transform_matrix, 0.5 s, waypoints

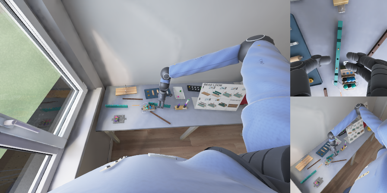R 643 -204 51, 0 0 -100, -97 25 0, 39, tips 0 -32 158, 15 30 160, -15 30 160. Camera 132 -13 847, 61 -5 -79, -9 -100 0
matrix: -0.253 -0.967 0.004 0.643 -0.967 0.253 -0.001 -0.204 -0.001 -0.004 -1.000 0.051; gripper: 0.039; thumb: 0.000 -0.032 0.158; index: 0.015 0.030 0.160; middle: -0.015 0.030 0.160

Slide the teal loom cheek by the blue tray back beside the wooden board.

matrix: -0.250 -0.957 0.148 0.604 -0.967 0.253 0.000 -0.215 -0.038 -0.144 -0.989 0.139; gripper: 0.041; middle: -0.015 0.031 0.160
